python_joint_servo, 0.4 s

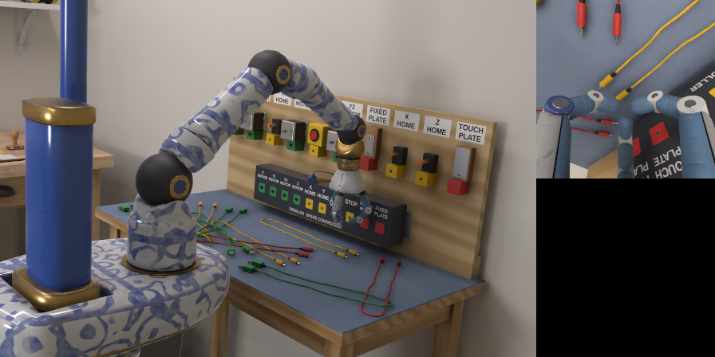R joints -1 44 0 77 0 55 -14, 628 9 81, 5 0 -100, 96 26 4, 17, tips 0 -17 133, 14 8 132, -14 8 132. Torso joints 577. Base. Camera -678 -1105 582, 66 72 -23, 75 -66 7
arm.servo_j([-0.017, 0.776, 0.001, 1.351, -0.004, 0.968, -0.245])
arm.gripper.move(0.017)
arm.move_thumb(0.000, -0.017, 0.133)
arm.move_index(0.014, 0.008, 0.132)
arm.move_middle(-0.014, 0.008, 0.132)
torso.move(0.577)
base.move(0.000, 0.000, 0.000)

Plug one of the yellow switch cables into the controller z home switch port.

arm.servo_j([-0.015, 0.848, 0.002, 1.246, -0.004, 0.986, -0.247])
arm.move_thumb(0.000, -0.017, 0.132)
